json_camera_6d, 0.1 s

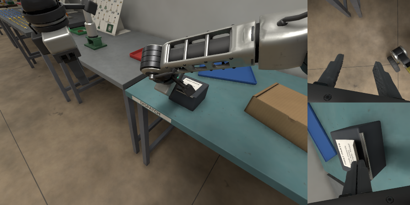R 98 -61 515, 47 17 87, -46 88 8, 0. L -192 -78 375, 5 61 79, 50 67 -55, 54. Base. Head 12 42. Camera 406, 0 -74 -67
{"right": {"position": [0.098, -0.061, 0.515], "rotation": [0.754, 0.437, -0.490, -0.463, 0.883, 0.076], "gripper": 0.000}, "left": {"position": [-0.192, -0.078, 0.375], "rotation": [0.866, -0.418, 0.275, 0.498, 0.669, -0.552], "gripper": 0.054}, "base": [0.000, 0.000, 0.000], "head": [0.217, 0.734]}

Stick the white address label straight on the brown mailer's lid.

{"right": {"position": [0.101, -0.100, 0.478], "rotation": [0.755, 0.439, -0.487, -0.463, 0.883, 0.078], "gripper": 0.000}, "left": {"position": [-0.192, -0.078, 0.374], "rotation": [0.866, -0.418, 0.274, 0.498, 0.669, -0.551], "gripper": 0.054}, "base": [0.000, 0.000, 0.000], "head": [0.216, 0.734]}
